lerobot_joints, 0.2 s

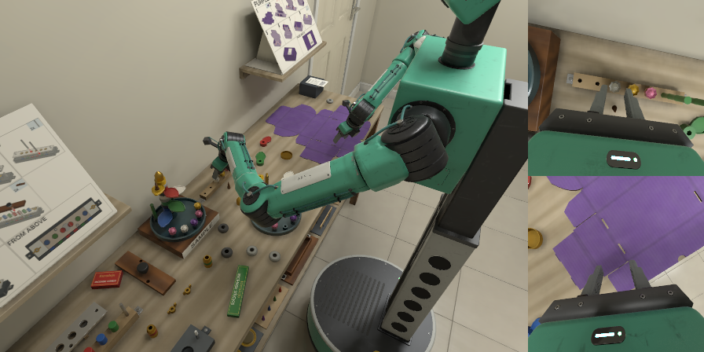R joints 54 71 -106 130 18 -69 -71, 383 -355 81, 38 -18 -91, -43 -90 0, 50. L joints 52 19 -68 70 34 -68 -130, 736 113 72, 42 1 -91, 0 -100 -1, 33. Torso joints 783. Base. Camera 72 889 975, 37 -64 -67, -87 -50 0
{"right_j1.pos": 54.0, "right_j2.pos": 70.5, "right_j3.pos": -105.7, "right_j4.pos": 130.0, "right_j5.pos": 17.9, "right_j6.pos": -69.3, "right_j7.pos": -71.3, "right_grip.pos": 45, "left_j1.pos": 51.7, "left_j2.pos": 19.0, "left_j3.pos": -67.8, "left_j4.pos": 69.9, "left_j5.pos": 34.4, "left_j6.pos": -67.5, "left_j7.pos": -129.6, "left_grip.pos": 30, "t1.pos": 783.3, "forward.pos": 0.0, "left.pos": 0.0, "turn_left.pos": 0.0}

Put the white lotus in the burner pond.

{"right_j1.pos": 54.0, "right_j2.pos": 70.6, "right_j3.pos": -105.7, "right_j4.pos": 130.0, "right_j5.pos": 17.9, "right_j6.pos": -69.3, "right_j7.pos": -71.3, "right_grip.pos": 45, "left_j1.pos": 51.7, "left_j2.pos": 17.4, "left_j3.pos": -68.0, "left_j4.pos": 65.5, "left_j5.pos": 34.4, "left_j6.pos": -64.8, "left_j7.pos": -131.0, "left_grip.pos": 30, "t1.pos": 783.3, "forward.pos": 0.0, "left.pos": 0.1, "turn_left.pos": 0.0}
